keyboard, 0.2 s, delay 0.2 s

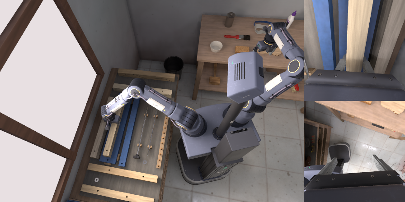R 600 1117 861, 0 100 0, 98 0 20, 110. L -406 1427 547, 1 100 1, -98 1 19, 44. Base. Camera 1517, -8 89 45, 100 9 0

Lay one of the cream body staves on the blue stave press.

L> f2 x10
